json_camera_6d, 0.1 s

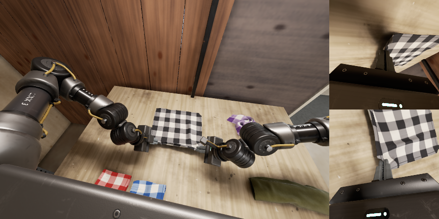R 167 193 603, -37 23 90, 25 -91 33, 2. L -49 162 628, 48 35 81, 10 -93 34, 2. Base. Camera 1446, 0 -64 -77
{"right": {"position": [0.167, 0.193, 0.603], "rotation": [-0.897, -0.342, -0.279, 0.245, -0.912, 0.330], "gripper": 0.002}, "left": {"position": [-0.049, 0.162, 0.628], "rotation": [-0.872, 0.085, 0.481, 0.099, -0.934, 0.344], "gripper": 0.002}, "base": [0.000, 0.000, 0.000]}

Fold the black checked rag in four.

{"right": {"position": [0.166, 0.207, 0.603], "rotation": [-0.898, -0.341, -0.278, 0.238, -0.908, 0.344], "gripper": 0.002}, "left": {"position": [-0.052, 0.176, 0.629], "rotation": [-0.874, 0.093, 0.477, 0.099, -0.927, 0.361], "gripper": 0.000}, "base": [0.000, 0.000, 0.000]}
